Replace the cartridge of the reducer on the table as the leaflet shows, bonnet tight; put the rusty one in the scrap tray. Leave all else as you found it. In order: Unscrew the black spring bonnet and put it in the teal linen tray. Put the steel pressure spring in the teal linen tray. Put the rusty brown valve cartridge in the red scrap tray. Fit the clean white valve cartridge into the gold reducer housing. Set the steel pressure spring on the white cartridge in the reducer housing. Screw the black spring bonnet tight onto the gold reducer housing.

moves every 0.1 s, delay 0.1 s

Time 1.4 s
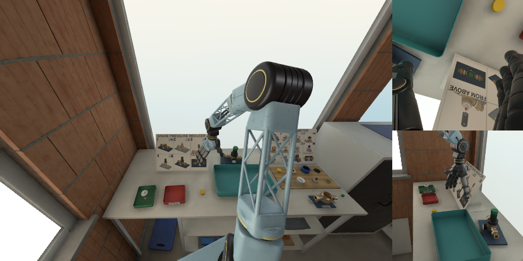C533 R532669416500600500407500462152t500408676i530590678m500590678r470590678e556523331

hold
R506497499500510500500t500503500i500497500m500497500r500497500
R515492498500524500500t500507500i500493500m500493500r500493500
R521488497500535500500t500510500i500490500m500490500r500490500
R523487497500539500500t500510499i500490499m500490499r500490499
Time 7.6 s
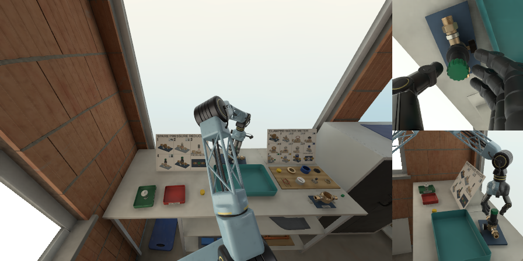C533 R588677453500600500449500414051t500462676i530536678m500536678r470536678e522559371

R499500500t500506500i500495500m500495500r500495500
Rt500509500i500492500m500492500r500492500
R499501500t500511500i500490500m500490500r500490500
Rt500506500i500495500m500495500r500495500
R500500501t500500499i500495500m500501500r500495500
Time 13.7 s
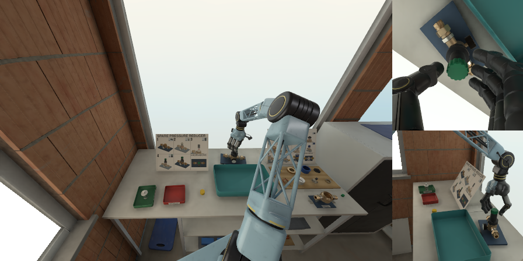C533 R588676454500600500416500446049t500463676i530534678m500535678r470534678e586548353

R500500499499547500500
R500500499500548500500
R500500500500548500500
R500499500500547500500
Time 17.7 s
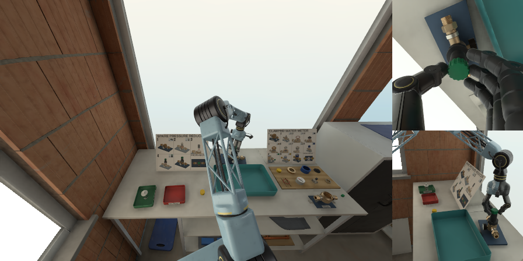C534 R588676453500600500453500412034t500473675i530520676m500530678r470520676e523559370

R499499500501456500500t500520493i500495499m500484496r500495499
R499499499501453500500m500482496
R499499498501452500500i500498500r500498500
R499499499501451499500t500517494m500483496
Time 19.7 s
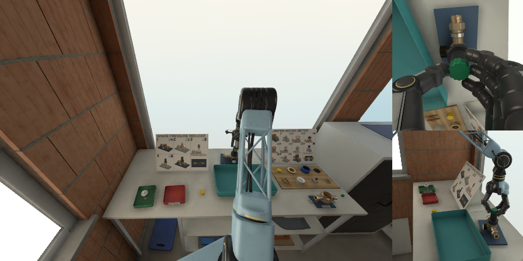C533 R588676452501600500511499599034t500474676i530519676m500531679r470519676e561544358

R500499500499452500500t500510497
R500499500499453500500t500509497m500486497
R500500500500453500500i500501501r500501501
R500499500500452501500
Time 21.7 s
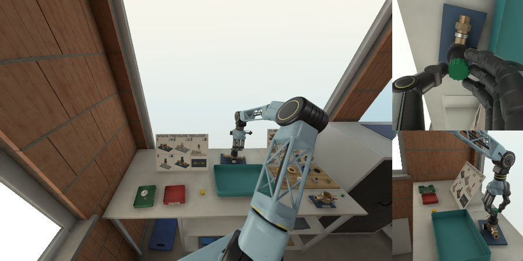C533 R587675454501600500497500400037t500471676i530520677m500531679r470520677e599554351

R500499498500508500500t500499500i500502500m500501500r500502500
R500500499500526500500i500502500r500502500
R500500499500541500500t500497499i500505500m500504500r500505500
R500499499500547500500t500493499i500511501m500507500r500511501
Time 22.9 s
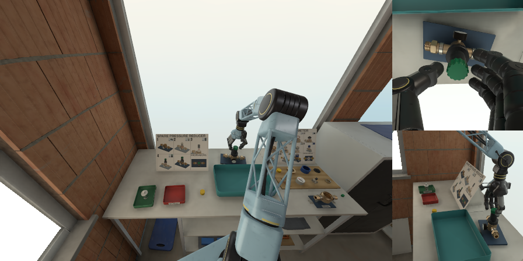C533 R588675453500600500405500531049t500463676i530534678m500535678r470534678e578546355

R500500499500547500500
R499500500500547500500
R499500500499547500500
R500500500499548500500
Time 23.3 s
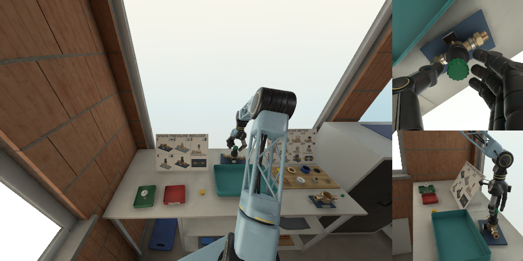C533 R588675453500600500440500580049t500463676i530534678m500535678r470534678e570544356

R500500500500548500500
R500500500500547500500
R499499500500547500500
R500500500500547500500
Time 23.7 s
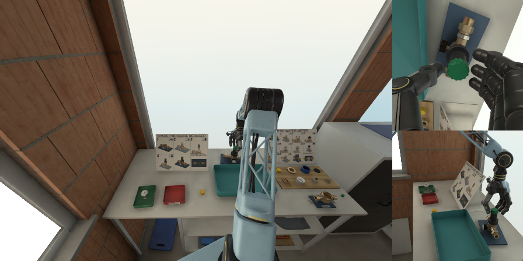C533 R588675453500600500507500600049t500463676i530534678m500535678r470534678e562544358

R500500499500547500500
R500500500500548500500
R499500500500548500500
R499500500499547500500
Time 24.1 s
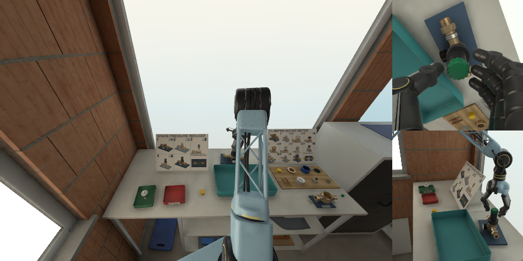C533 R588675453500600500571500571049t500463676i530534678m500535678r470534678e554545360

R500500500499547500500
R500500501500547500500
R499500500500547500500
R499500500500548500500
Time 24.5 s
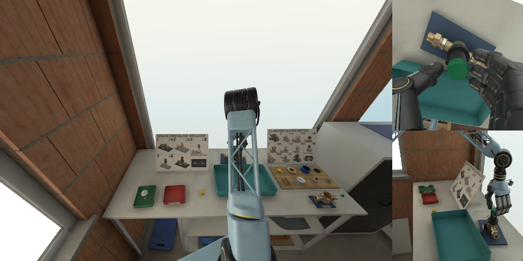C533 R588675453500600500600500508049t500463676i530534678m500535678r470534678e546547363

R500500500500548500500
R500500500500547500500
R500500500500547500500
R500500500499547500500
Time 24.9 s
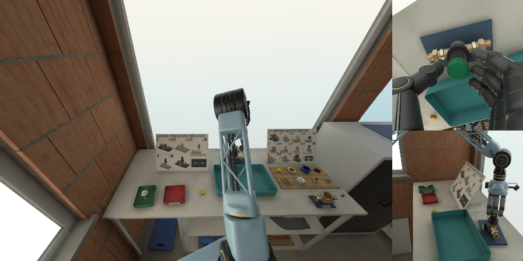C533 R588675453500600500581500441049t500463676i530534678m500535678r470534678e537549365

R500501500499547500500
R501500500500548500500
R501500500500548500500
R500500500500547500500
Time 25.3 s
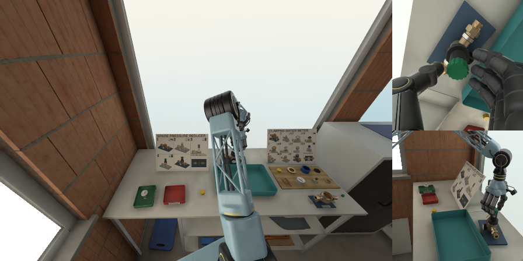C533 R588675453500600500522500403049t500463676i530534678m500535678r470534678e530553368

R500500500500547500500
R500500500500546500500
R500500500500544501500t500501500i500499500m500499500
R500501500499530501500t500504500i500496500m500495500r500496500
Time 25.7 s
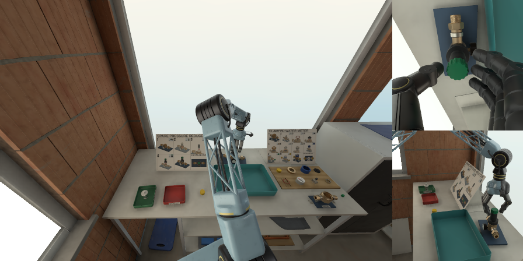C533 R588675453500600500456501410049t500463676i530534678m500535678r470534678e523558370

R501502500499513500500t500508500i500492500m500492500r500493500
Rt500510500i500495500m500495500r500490500
Rt500505500i500495500m500495500r500496500
Rt500499500i500496500m500500499r500496500
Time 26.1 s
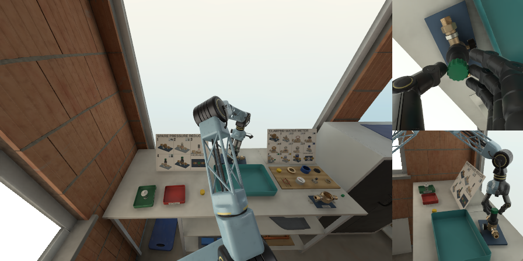C533 R588676453500600500446500416037t500470676i530527678m500530678r470526678e521559371

Rt500506498i500497499m500495499r500499499
R500500500500498500500t500516495i500494498m500491498r500494498
R499500501500484500500t500524492i500491497m500487497r500491497
R499500501501467500500t500522492
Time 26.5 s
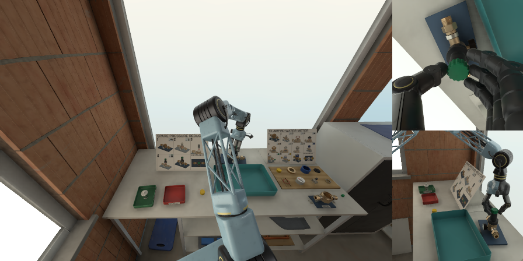C533 R588676453500600500453500411034t500472675i530521676m500530678r470521676e523559370

R499499500501456500500t500521492i500493498m500484496r500493499
R498499499500452500500t500519493
R498499499500452499500t500517494i500499500r500499500
R498499498501452500500t500515495i500501501m500486497r500502501
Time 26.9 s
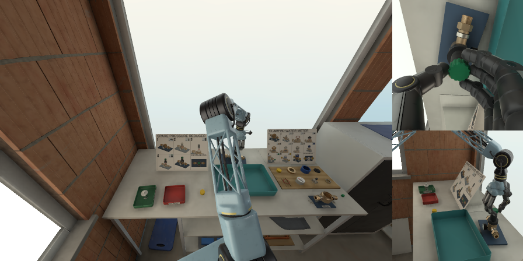C534 R588676454500600499518499402034t500474675i530515674m500531678r470515675e529555368

R498499498501451500500t500512496i500503501m500487497r500503501
R499499498501451500500t500511496i500503501r500503501
R499499498501452500500t500510497i500503501m500488498r500503501
R499499498501452500500t500509497m500487497
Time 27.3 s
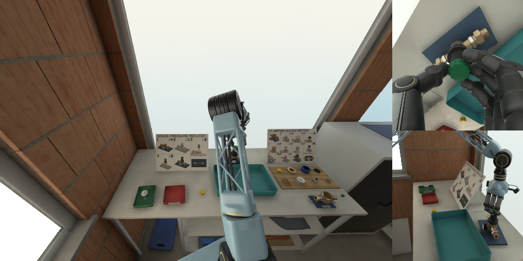C533 R587676454501600500578499437035t500473675i530518676m500531678r470518676e537550365

R499499498501451500500
R499499498500451500500r500501500
R500499498500452500500
R500499498500452501500
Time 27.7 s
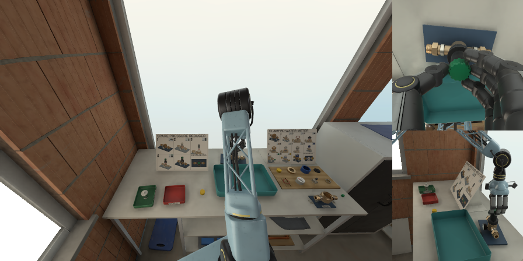C534 R587676453501600500600499504035t500473675i530519676m500531678r470519676e544547362

R500499498500452501500
R500499499500453500500
R500499498500453500500t500511497m500486497r500499500
R501499499500452501500
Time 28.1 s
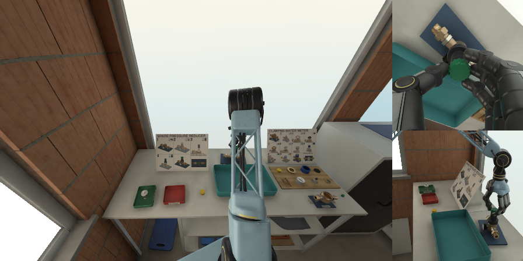C533 R587676453501600500573499568035t500474675i530519676m500532679r470520676e553545360

R501499499500452501500
R501499499500453500500t500509497m500487497
R501499500500453500500t500508497m500488497r500501500
R501499500500452500500t500507498i500501501m500488498
